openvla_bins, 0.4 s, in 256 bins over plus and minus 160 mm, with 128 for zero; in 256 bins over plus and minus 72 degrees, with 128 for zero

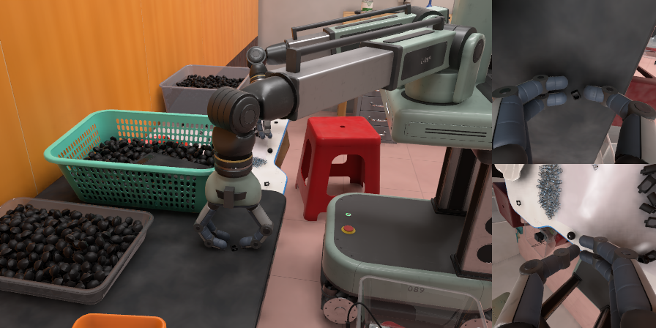R 64 -96 1304, 13 97 -21, -16 23 96, 0, tips 0 -1 141, 12 15 146, -12 15 146. L -22 141 736, -2 90 43, 99 8 -13, 19, tips 0 20 129, 12 -16 130, -12 -16 130. Camera 540, 0 -90 -44

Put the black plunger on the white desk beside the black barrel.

128 128 128 128 128 128 0 128 128 128 128 128 128 128 128 128 128 128 128 128 128 128 18 128 124 128 128 132 128 128 133 128
